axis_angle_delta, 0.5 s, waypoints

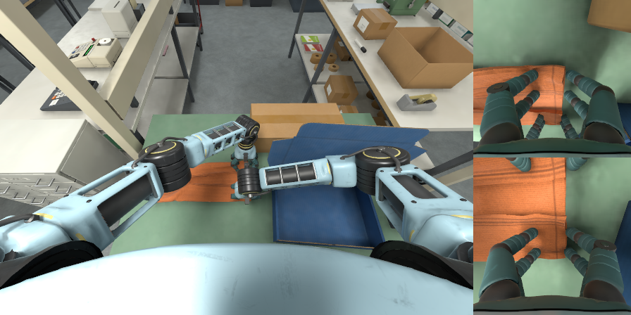R 341 -36 20, 17 0 -98, -1 -100 0, 40, tips 18 -28 131, 19 28 131, -19 28 131, -19 -27 131. L 463 -33 19, -17 1 -99, 0 -100 -1, 40, tips 19 28 131, 19 -28 130, -19 -28 131, -19 28 131. Base. Head 0 60. Camera 119 -1 696, 50 0 -87, 0 -100 0

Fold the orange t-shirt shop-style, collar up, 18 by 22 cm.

right position: 0.0 0.3 -0.2; rotation: -0.26 -0.09 0.96 0.6; gripper: 2.4; thumb: 0.0 0.9 0.0; index: 0.0 -0.8 0.0; middle: 0.0 -0.8 0.0; ring: 0.0 0.6 0.0
left position: -0.1 0.4 -0.2; rotation: -0.58 0.23 -0.78 0.6; gripper: 2.6; thumb: 0.0 -0.9 0.0; index: 0.0 0.6 0.1; middle: 0.0 0.7 0.0; ring: 0.0 -0.7 0.0
base: 0.0 0.0 0.0
head: -0.1 0.0
